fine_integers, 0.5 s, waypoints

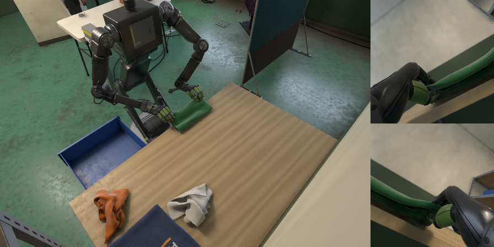R 469 -135 849, 91 15 -39, 39 0 92, 3, tips 14 35 124, 20 54 126, 1 53 126, -13 48 122, -28 49 109. L 467 83 845, 90 -14 -40, -41 0 -91, 4, tips 15 -33 125, 22 -51 126, 4 -53 126, -12 -48 121, -28 -49 110. Base. Camera 1215 -667 1849, -50 42 -76, 68 73 -5
46908,-13505,84853,14555,16025,11263,334,1355,3524,12423,1991,5417,12626,77,5300,12648,-1287,4754,12185,-2794,4868,10922,46678,8292,84518,-14676,16076,-11078,440,1529,-3276,12484,2196,-5141,12598,408,-5292,12567,-1176,-4800,12129,-2763,-4921,10964,0,0,0

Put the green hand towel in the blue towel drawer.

48300,-13611,88610,16213,17340,9970,0,1904,6920,10794,1896,3306,11631,453,4029,11972,-1272,4690,12156,-2785,4865,10922,48126,8326,88466,-16266,17437,-9833,0,1922,-7046,10760,1847,-2989,11641,476,-4250,12048,-1135,-4535,11998,-2799,-4998,10959,-6,-3,-4
